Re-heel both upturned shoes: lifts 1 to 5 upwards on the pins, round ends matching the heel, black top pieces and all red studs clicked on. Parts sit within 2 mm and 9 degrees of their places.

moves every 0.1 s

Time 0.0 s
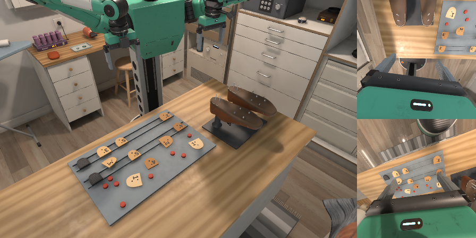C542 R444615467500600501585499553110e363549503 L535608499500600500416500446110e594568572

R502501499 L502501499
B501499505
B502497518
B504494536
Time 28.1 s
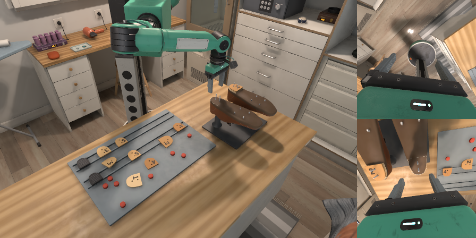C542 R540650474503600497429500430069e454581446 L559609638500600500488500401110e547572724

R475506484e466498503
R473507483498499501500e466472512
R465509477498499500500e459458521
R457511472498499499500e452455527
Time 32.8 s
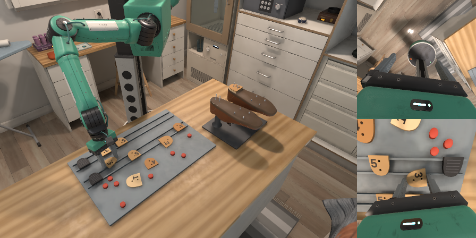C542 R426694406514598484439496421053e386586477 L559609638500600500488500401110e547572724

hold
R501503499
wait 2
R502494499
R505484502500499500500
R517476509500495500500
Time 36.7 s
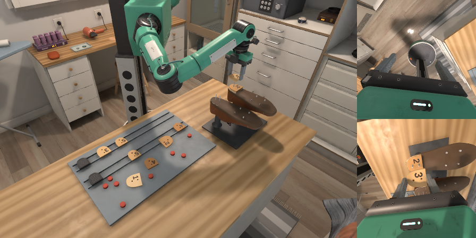C542 R566643489500600500568500427053e490622447 L559609638500600500488500401110e547571724

Re501497500
hold
hold
hold
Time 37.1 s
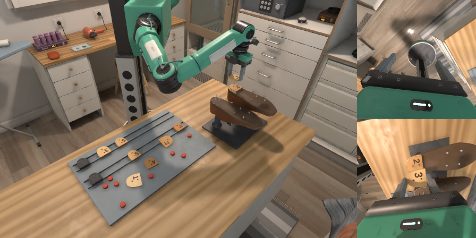C542 R566644489500600500568500427053e489622447 L559609638500600500488500401110e547571724

hold
R505507502501499500500e504496501
R508513506e507495502
R510516508e509498503
R509517507e508501503
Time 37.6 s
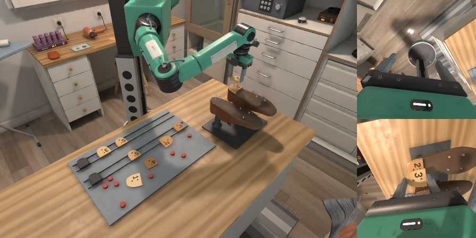C542 R568648491500600501569501427053e491621447 L559609638500600500488500401110e547572724

R506515504
R503514501
R502511499
R501510499
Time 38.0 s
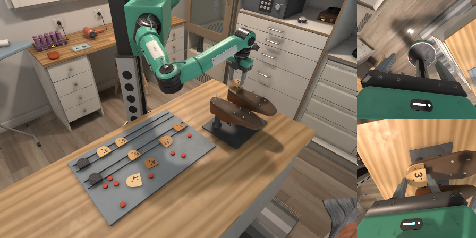C542 R569653493500600501568501427053e491622448 L559609638500600500488500401110e547572724

R502510499
R502512499
R501514499
R501514498
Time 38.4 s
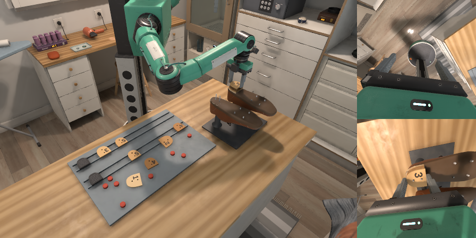C542 R569657493500600501569501427053e491624448 L559609638500600500488500401110e547572724

R501510498
hold
hold
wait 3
R503501499
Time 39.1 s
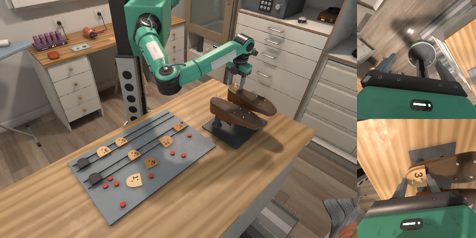C542 R569659493500600501569501427053e490624448 L559609638500600500488500401110e547572724

hold
hold
hold
R502502498500500500510
hold
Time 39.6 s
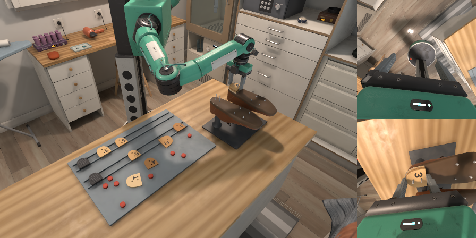C542 R570658493500600501569501427059e491624448 L559609638500600500488500401110e547572724

hold
hold
R501497499
R500488499
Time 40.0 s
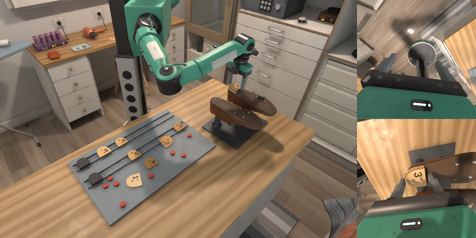C542 R570658493500600501569501427063e491624448 L559609638500600500488500401110e547572724

R492480495500505500500
R479476488500514500503
R465480480500522501500
R456489475500526501500
